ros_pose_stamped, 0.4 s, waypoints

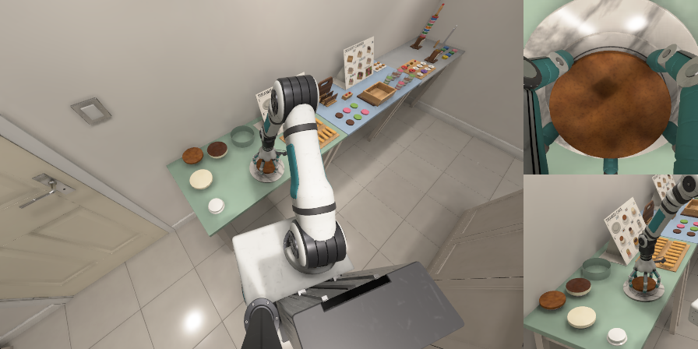R 584 -57 43, 1 0 -100, -16 99 0, 119, tips 0 -68 147, 64 -22 146, 39 53 147, -40 56 146, -63 -20 147. Base. Camera 9 165 888, 51 -17 -84, -31 -95 0
pose: {position: {x: 0.5844, y: -0.0570, z: 0.0428}, orientation: {x: -0.078, y: 0.997, z: -0.001, w: 0.003}}
gripper: {position: 0.1190}
thumb: {thumb_x: 0.0000, thumb_y: -0.0682, thumb_z: 0.1467}
index: {index_x: 0.0639, index_y: -0.0215, index_z: 0.1465}
middle: {middle_x: 0.0391, middle_y: 0.0526, middle_z: 0.1468}
ring: {ring_x: -0.0404, ring_y: 0.0555, ring_z: 0.1464}
little: {little_x: -0.0633, little_y: -0.0205, little_z: 0.1467}
base: {forward: 0.0000, left: 0.0000, turn_left: 0.000}

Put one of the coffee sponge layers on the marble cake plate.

pose: {position: {x: 0.5840, y: -0.0573, z: 0.0344}, orientation: {x: -0.078, y: 0.997, z: 0.001, w: -0.002}}
gripper: {position: 0.1043}
thumb: {thumb_x: 0.0000, thumb_y: -0.0594, thumb_z: 0.1469}
index: {index_x: 0.0490, index_y: -0.0170, index_z: 0.1465}
middle: {middle_x: 0.0326, middle_y: 0.0430, middle_z: 0.1468}
ring: {ring_x: -0.0315, ring_y: 0.0426, ring_z: 0.1466}
little: {little_x: -0.0509, little_y: -0.0167, little_z: 0.1467}
